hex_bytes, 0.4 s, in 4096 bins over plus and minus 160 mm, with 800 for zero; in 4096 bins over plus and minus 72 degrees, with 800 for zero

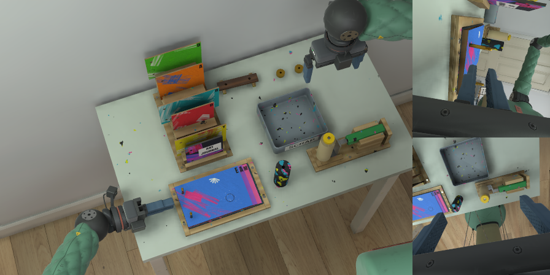R 245 1346 771, 0 100 0, 95 0 30, 110. L -159 1655 550, 93 15 33, 16 -99 0, 15. Base. Camera 1708, -3 91 41, 100 4 0

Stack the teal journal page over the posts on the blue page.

809804805800800800000A1A8637E67E78219BEDBF800800800
